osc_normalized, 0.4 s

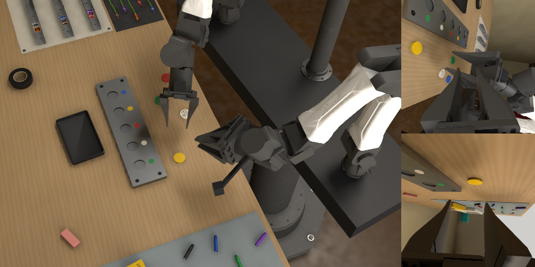R 387 -24 67, 45 62 -64, -83 56 -4, 47. L 394 104 152, 32 -89 -34, 20 -28 94, 22. Camera 771 685 1231, -30 -47 -83, -86 50 3

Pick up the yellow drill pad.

[0.056, 0.134, -0.090, -0.047, 0.030, 0.030, -0.27, -0.108, 0.179, 0.040, -0.003, 0.010, 0.062, 0.42]
